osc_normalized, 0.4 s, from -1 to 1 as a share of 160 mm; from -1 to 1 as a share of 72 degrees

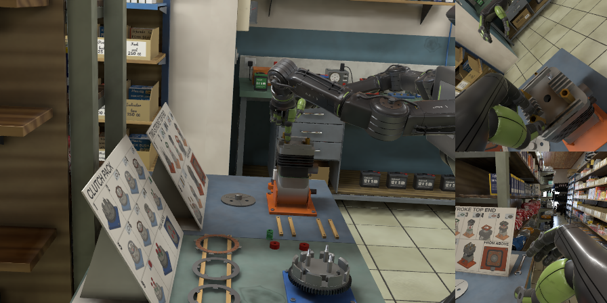R 540 -322 214, 48 62 -62, 86 -17 49, 47, tips 15 16 124, 21 78 126, 4 78 126, -13 78 122, -28 80 109. L 560 23 225, -1 -1 -100, 16 99 -1, 1, tips 19 -35 124, 16 -57 125, 7 -44 63, -10 -42 56, -22 -42 51. Base. Camera 733 1591 611, 0 -96 -27, -100 -1 5

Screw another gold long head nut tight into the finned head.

[0.000, 0.002, 0.000, 0.000, 0.000, 0.000, 0.02, 0.000, 0.000, 0.000, 0.000, 0.000, 0.000, 0.000, 0.000, 0.000, 0.000, 0.000, 0.000, 0.000, 0.000, 0.000, -0.001, -0.001, 0.001, -0.005, -0.003, -0.061, 0.83, -0.016, 0.142, 0.038, -0.025, -0.137, 0.040, 0.000, 0.007, 0.007, 0.009, 0.008, 0.008, -0.002, 0.007, 0.008, 0.000, 0.000, 0.000]
